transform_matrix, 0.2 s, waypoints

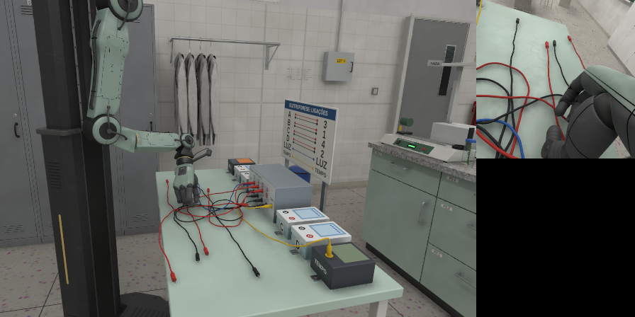R 303 83 33, 26 2 -96, 6 -100 0, 9, tips 23 37 129, 24 76 131, 8 52 90, -13 48 79. Base. Camera 680 -1023 528, -18 95 -25, 98 20 3
matrix: 0.963 0.058 0.262 0.303 0.056 -0.998 0.015 0.083 0.263 0.000 -0.965 0.033; gripper: 0.009; thumb: 0.023 0.037 0.129; index: 0.024 0.076 0.131; middle: 0.008 0.052 0.090; ring: -0.013 0.048 0.079
base: 0.000 0.000 0.000

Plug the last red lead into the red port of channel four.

matrix: 0.954 -0.064 0.292 0.308 -0.066 -0.998 -0.006 0.084 0.292 -0.014 -0.956 0.043; thumb: 0.023 0.036 0.129; index: 0.023 0.076 0.131; middle: 0.008 0.053 0.090
